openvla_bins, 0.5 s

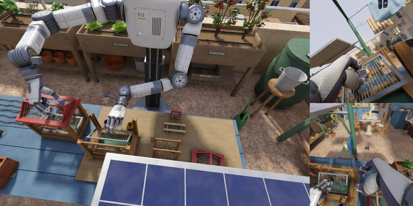R -415 17 656, 53 54 66, -29 84 -45, 29, tips 15 25 125, 24 69 126, 6 69 125, -10 40 66, -21 39 59. L -228 143 796, -20 98 9, 2 -9 100, 7, tips 16 -34 124, 24 -56 125, 6 -57 125, -10 -43 56, -22 -42 51. Base. Camera 923, 3 -59 -81

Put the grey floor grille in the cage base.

128 128 128 128 128 128 76 128 128 128 128 128 128 128 128 128 128 128 128 128 128 128 127 151 159 129 128 128 0 128 128 128 128 128 128 128 128 128 128 128 128 128 128 128 128 128 128
